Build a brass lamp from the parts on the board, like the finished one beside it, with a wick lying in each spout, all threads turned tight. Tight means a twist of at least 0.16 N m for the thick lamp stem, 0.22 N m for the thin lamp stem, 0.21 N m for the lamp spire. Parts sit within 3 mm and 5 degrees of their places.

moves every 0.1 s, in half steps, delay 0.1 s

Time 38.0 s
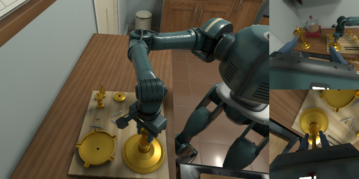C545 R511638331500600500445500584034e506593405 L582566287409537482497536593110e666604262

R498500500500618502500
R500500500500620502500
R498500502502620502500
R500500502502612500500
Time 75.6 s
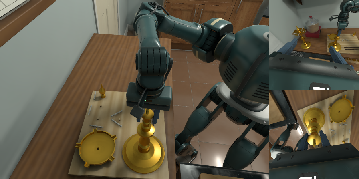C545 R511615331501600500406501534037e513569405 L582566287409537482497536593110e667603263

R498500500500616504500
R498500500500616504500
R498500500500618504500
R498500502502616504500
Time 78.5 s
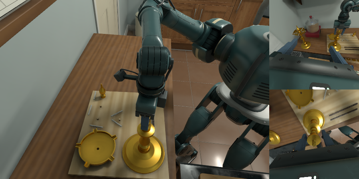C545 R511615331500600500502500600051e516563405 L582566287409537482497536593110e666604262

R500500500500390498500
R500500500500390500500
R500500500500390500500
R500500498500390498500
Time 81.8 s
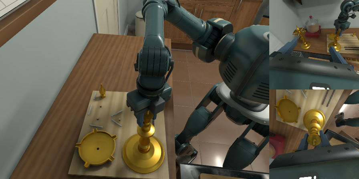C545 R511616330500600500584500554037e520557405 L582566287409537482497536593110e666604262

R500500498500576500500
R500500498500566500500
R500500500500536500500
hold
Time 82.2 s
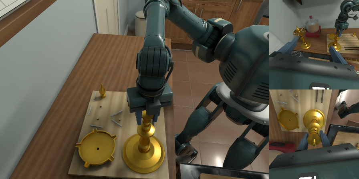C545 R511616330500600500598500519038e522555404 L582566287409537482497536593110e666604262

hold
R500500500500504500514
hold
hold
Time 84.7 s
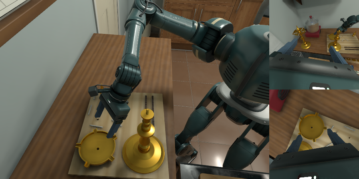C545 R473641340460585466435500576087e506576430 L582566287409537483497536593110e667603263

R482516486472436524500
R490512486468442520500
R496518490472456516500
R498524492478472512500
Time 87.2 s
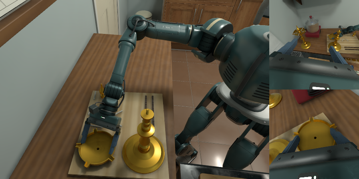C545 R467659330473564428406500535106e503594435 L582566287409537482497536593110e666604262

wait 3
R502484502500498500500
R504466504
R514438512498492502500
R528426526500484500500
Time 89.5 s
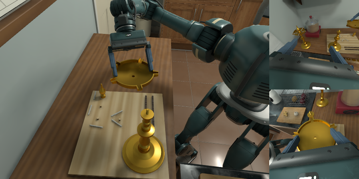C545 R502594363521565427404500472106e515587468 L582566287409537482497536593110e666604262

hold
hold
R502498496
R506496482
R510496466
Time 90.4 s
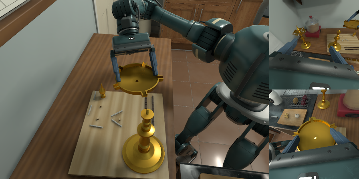C545 R505594351521565427404500472106e511581458 L582566287409537482497536593110e666604262

R519492436
R519494438
R519494442
R517496448
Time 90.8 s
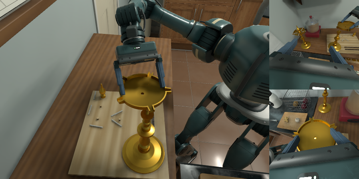C545 R509593337521565427404500472106e509577447 L582566287409537482497536593110e666604262

R512496460
R508500472
R504506486
R502512496
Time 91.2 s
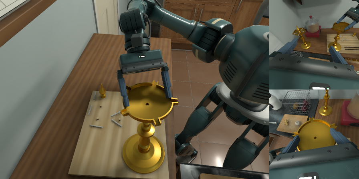C545 R512593329521565427404500472106e508575442 L582566287409537482497536593110e666604262

R500516502
R500514502
R502514502e500500506
R502514502e500502506
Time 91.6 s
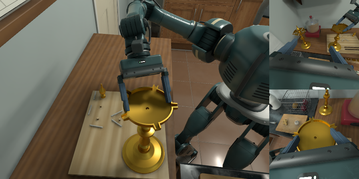C545 R512597329521565427404500472106e508576442 L582566287409537482497536593110e667603263

R500510502e500502504
R500510502
hold
hold
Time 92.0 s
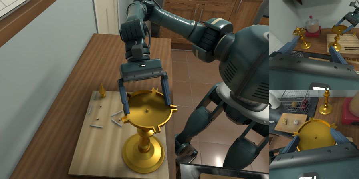C545 R512600329521565427404500472106e507577443 L582566287409537482497536593110e667603263

hold
R500496500498500500490
R500496500498500500490
R500498502500500500490
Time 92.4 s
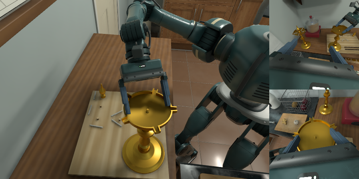C545 R512599329521564426404499472096e507577443 L582566287409537482497536593110e667603263

R500502502502500500492
hold
R500502500
hold
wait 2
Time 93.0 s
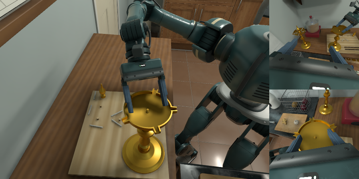C545 R512599329521565427404500472088e507577443 L582566287409537482497536593110e667603263

R500486500500500500460
R496468500500502500460
R482458506500512500460
R462460516500524500463
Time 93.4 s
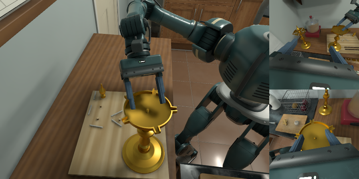C545 R510594329518565426403500476064e508575443 L582566287409537482497536593110e667603263

R428478531500544500500
R401498543502562500500
R393514549500572502500e521482544
R397520549498576502500e522480536
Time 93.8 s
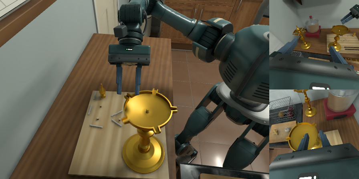C545 R492593338487565425401500517036e512572451 L582566287409537482497536593110e667604263

R405528549496574502500e516486524
R411540547496574504500e510488512
R421562545496572506500e498504498
R435580541494568506500e486522488
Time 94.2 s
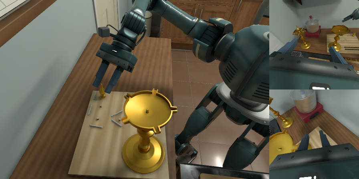C545 R473601348449562440424499565036e514570454 L582566287409537482497536593110e666604262

R450596535494558506500e480528480
R462604530496548506500e474538472
R472610524496540506500e472548468
R480612522498536506500
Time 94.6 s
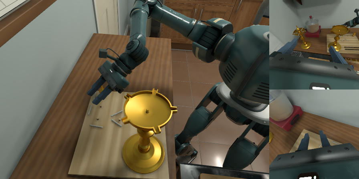C545 R464624355428558462453500588036e509578449 L582566287409537482497536593110e666604262

R484610520498532504500
R488610518498528504500
R492598514498520502500e484536460
R496578508500512502500
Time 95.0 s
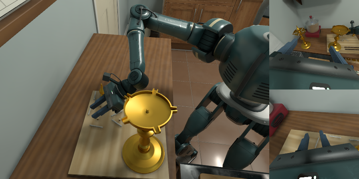C545 R461647358421556476471500596036e504588440 L582566287409537482497536593110e666604262

R498542504500506500500
hold
hold
R500498500500500500500
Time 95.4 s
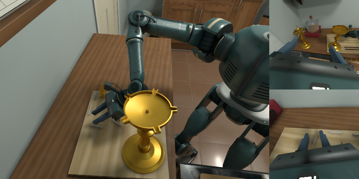C545 R461652359420556479474500597036e503590438 L582566287409537482497536593110e667604263

R498502500500500500490
R494512498
R488524496
R486534494
R488538496
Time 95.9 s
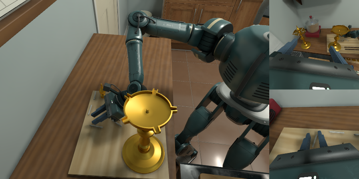C545 R459656358420556479474500597026e503592436 L582566287409537482497536593110e667604263

R494534498
R496526500e498508486
R500520500
R500512500
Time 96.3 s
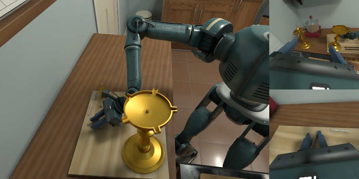C545 R457663358420556479474500597026e502595434 L582566287409537482497536593110e667603263

R500508500
hold
hold
hold
R500500500500502500481
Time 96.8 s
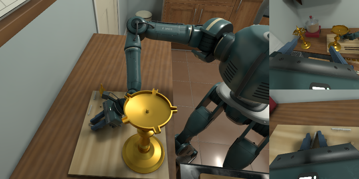C545 R457664358420556479474500597026e502595434 L582566287409537482497536593110e667603263

hold
hold
hold
hold
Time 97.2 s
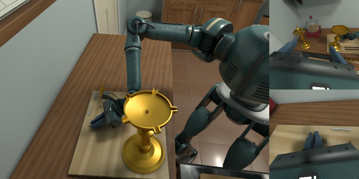C545 R457664358420556479475500597007e502595433 L582566287409537482497536593110e667603263

hold
R500500500500500500497
hold
hold
hold
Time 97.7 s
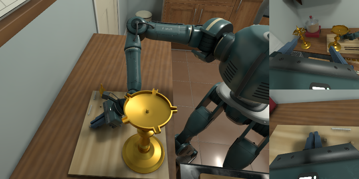C545 R457664358420556479475500597006e502595433 L582566287409537482497536593110e667603263

R500500500500500500507
hold
hold
R500486500
R500468500
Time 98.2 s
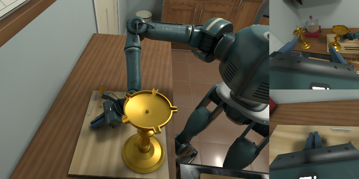C545 R458664358420556479475500597006e502595434 L582566287409537482497536593110e667603263

R502444500500498500500
R504428500500496498500e508462524
R508412498502494498500e512452530
R512406498502492498500e514454532
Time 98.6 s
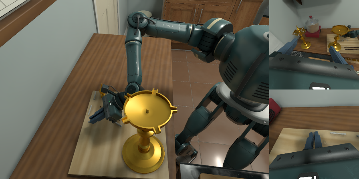C545 R458651358421556477473500596006e504587439 L582566287409537482497536593110e666604262

R514400498502490498500
R518396496500488496500
R524400494502486496500
R528400492502482496500e520462530
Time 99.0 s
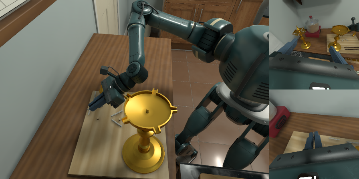C545 R462629357424558471465500594006e507580446 L582566287409537482497536593110e666604262

R534402490502478494500e522460528
R544404489502476494500
R558414485504470494500
R570424481504464494500
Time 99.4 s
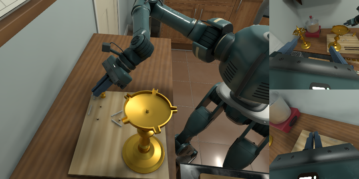C545 R471608355432561460450500586006e512573452 L582566287409537482497536593110e667604263

R584438475504458492500
R594450471506454492500
R600462469508452492500e510480500
R602468465508452494500
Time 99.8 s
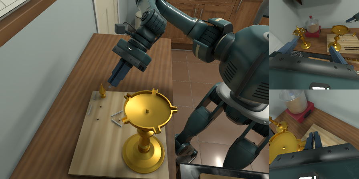C545 R490596349450566444425500566006e514569454 L582566287409537482497536593110e667604263

R603474459508454494500
R597484457508458494500
R572508467506470494500
R544528481504482496500
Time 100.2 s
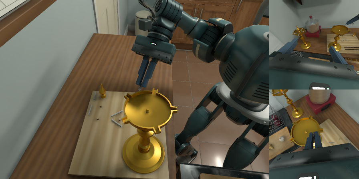C545 R511591341472571436408499539006e514566448 L582566287409537482497536593110e667603262

R518526492
R504510498500498500500
hold
hold
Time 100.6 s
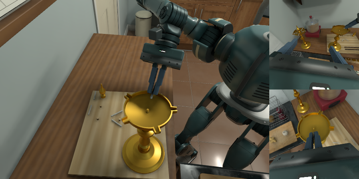C545 R515595339476572435406500534006e513566448 L582566287409537482497536593110e667603263

hold
hold
R500506500
R500514500e502498504
R500518500500498500500
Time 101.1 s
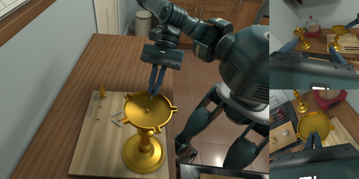C545 R514597339476573435406500534006e513566448 L582566287409537482497536593110e667604263

R500514500
R500514500
R500514500
R502512500
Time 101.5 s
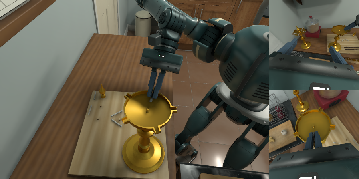C545 R514600339477573435406500533006e513567448 L582566287409537482497536593110e666604262

R500510500
hold
R500502500
hold
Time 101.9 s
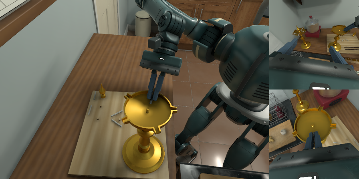C545 R515601339477573435406500533006e513568448 L582566287409537482497536593110e666604262

hold
R500500500500500500510
hold
hold
hold
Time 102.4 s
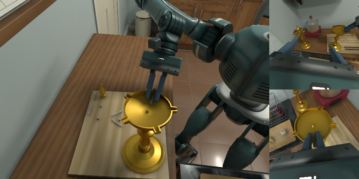C545 R515601339477573435406500533016e513568448 L582566287409537482497536593110e666604262

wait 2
R500486500500500500520
R500470500
R494456504500494500500
R484454510502486500500
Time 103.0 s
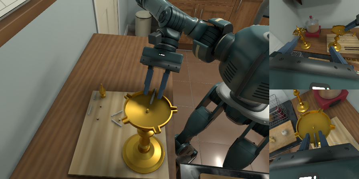C545 R514596340478573435405500532036e513567448 L582566287409537482497536593110e666604262

R460470522504466498500
R442496531504444498500e480564524
R436516537502432498500
R442526535500428500500
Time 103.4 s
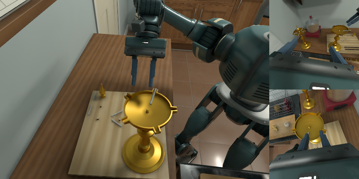C545 R504593346502574433400501497036e510577453 L582566287409537482497536593110e666604262

R458540527498428500500
R468560524496430498500
R474580522494440498500
R478594522494454498500
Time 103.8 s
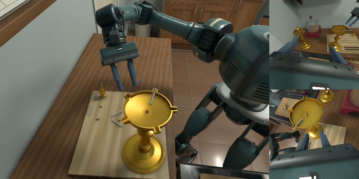C545 R495605351535572440413501450036e506587449 L582566287409537482497536593110e666604262

R480602522496464500500
R480602522498468500500e492536488
R480604520498472498500e490532480
R480602520498476498500e492532480
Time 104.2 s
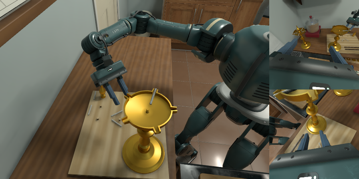C545 R491627356549570449428500431036e504596446 L582566287409537482497536593110e667603263

R480604520500478500500
R482600520500478500500
R486590516500484500500
R490574510500490500500
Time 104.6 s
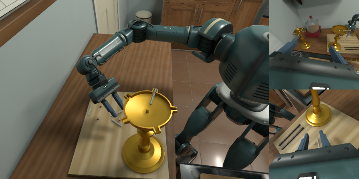C545 R487648360557570456439500421036e503604441 L582566287409537482497536593110e666604262

R496542504
hold
R500500500500500500500
hold
hold
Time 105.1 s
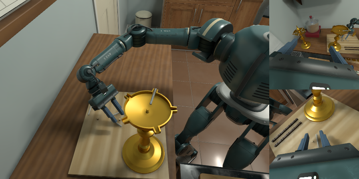C545 R486653360558570457440500420036e503606440 L582566287409537482497536593110e666604262

R504516492500502500485
R510532486
R510542488
R504540494
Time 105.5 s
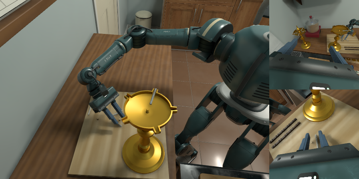C545 R487658358558570457440500420022e503608439 L582566287409537482497536593110e666604262

R502532498
R500522500
R500510500
hold
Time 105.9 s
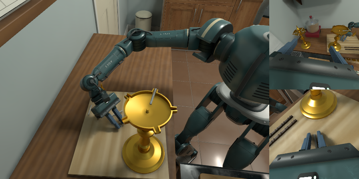C545 R488664358557569457440500420021e503611438 L582566287409537482497536593110e666604262

hold
R500502500500500500485
hold
hold
hold
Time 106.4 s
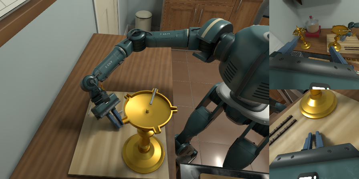C545 R488664358557569456440500420007e503611438 L582566287409537482497536593110e666604262

hold
hold
R500488502
R500472502
R500446498e500472508
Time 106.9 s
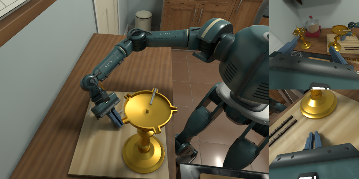C545 R488661358557569457440500420006e503610439 L582566287409537482497536593110e666604262

R498426498500502500500e498464508
R498412498500504500500e500462512
R498406498500506500500
R498400496500506500500
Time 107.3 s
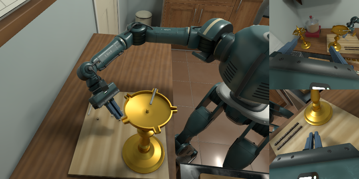C545 R487643358556570455438500422006e503602441 L582566287409537482497536593110e667603262

R500398496500506500500
R502396496502504500500
R506396496502502502500
R510398494502502504500e502454490
